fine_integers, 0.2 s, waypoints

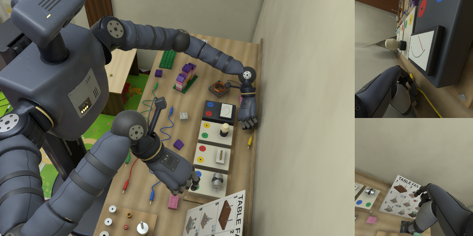R 507 -176 375, 0 4 -100, 100 -3 0, 52, tips 15 0 124, 16 92 124, 6 44 74, -10 40 66, -21 39 60. L 640 324 24, 61 -8 -79, 13 99 0, 0, tips 19 -37 106, 20 -46 107, 7 -45 63, -10 -41 57, -22 -41 52. Base. Camera 620 -491 1104, -21 55 -81, 91 41 4
50698,-17566,37455,-22320,-21737,-412,5229,1532,29,12405,1554,9152,12441,593,4365,7418,-1012,4009,6616,-2109,3876,6001,64023,32430,2382,1679,24777,-529,0,1877,-3686,10584,2002,-4591,10650,654,-4452,6340,-965,-4094,5690,-2172,-4095,5165,0,0,0

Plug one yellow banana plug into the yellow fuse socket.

50415,-15307,35314,-22339,-21006,-1220,3488,1532,1329,11105,1554,7752,10741,592,4364,7408,-1017,4016,6582,-2078,3876,6006,64105,31898,7016,1678,24743,-518,0,1977,-4986,9784,2302,-3391,9650,652,-4471,6255,-974,-4092,5684,-2156,-4150,5134,11,0,7
